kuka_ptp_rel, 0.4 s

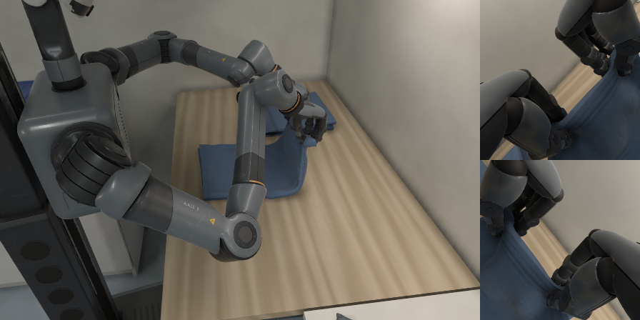R joints 44 22 -36 111 20 -94 44, 599 -18 170, 9 2 -100, 98 20 9, 3, tips 16 31 124, 24 50 125, 6 51 126, -13 48 122. L joints 65 64 -62 117 56 -58 47, 612 86 169, 8 -4 -100, -89 44 -9, 3, tips 16 -31 124, 24 -52 125, 6 -50 126, -13 -48 121. Torso joints 570. Base. Camera 184 -772 705, 23 78 -58, 95 -31 -4

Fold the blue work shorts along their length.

R: PTP_REL {A1 0.49, A2 0.26, A3 0.14, A4 9.57, A5 -0.20, A6 -7.54, A7 3.15}
R: GRIP(0.0)
L: PTP_REL {A1 -0.89, A2 7.85, A3 4.58, A4 11.07, A5 1.50, A6 -1.97, A7 3.97}
L: GRIP(0.0)
